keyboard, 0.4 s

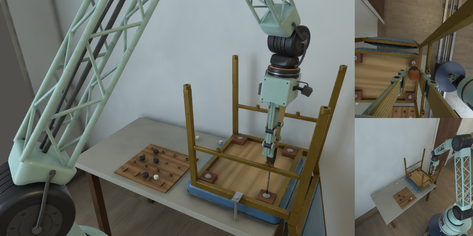R 275 515 796, -8 99 -7, -57 -10 -81, 32. Base. Camera 803, -2 44 90, 100 6 0

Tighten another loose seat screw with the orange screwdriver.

> a1 s3 i1 q37 j3 x32
